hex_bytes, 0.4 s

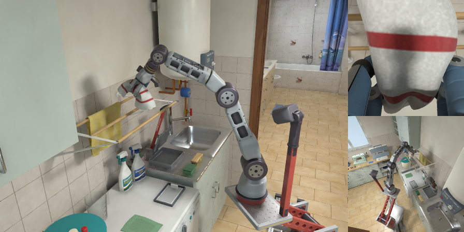R -213 427 1444, -55 79 27, -43 1 -90, 0, tips 20 -3 146, 18 12 147, -18 12 146, -18 -3 147. Base. Camera 1981, -1 37 93, 100 3 0

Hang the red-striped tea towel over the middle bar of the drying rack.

75B7FAAC87FC85B802FFF800800800800800800800800800800800800800800800
